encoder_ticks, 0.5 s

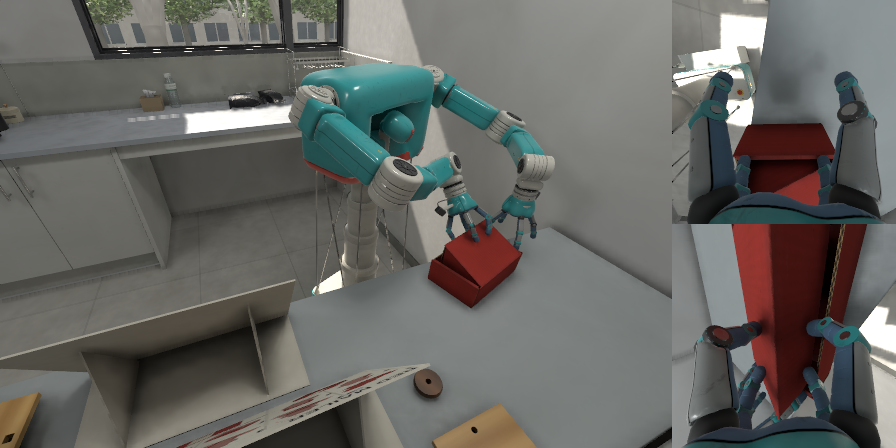R joints 72 20 -86 106 32 -94 -26, 444 -29 108, 63 -8 -78, -46 76 -45, 69, tips 0 -40 123, 41 0 123, 0 43 123, -40 0 123. L joints 64 27 -63 76 -111 88 96, 500 104 81, 0 -3 -100, 79 61 -2, 126, tips 0 73 123, 73 0 123, 0 -73 123, -73 0 123. Torso joints 497. Base. Camera 676 -798 630, -59 57 -57, 69 72 0
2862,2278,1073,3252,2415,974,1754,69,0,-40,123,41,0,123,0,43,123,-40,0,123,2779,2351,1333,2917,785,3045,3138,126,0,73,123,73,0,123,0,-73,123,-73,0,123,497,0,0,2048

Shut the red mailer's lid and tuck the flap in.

2862,2277,1072,3249,2414,976,1753,46,0,-34,123,32,0,122,0,34,121,-30,0,121,2778,2341,1312,2909,766,3046,3136,117,0,72,123,73,0,123,0,-54,129,-68,0,124,496,0,0,2048
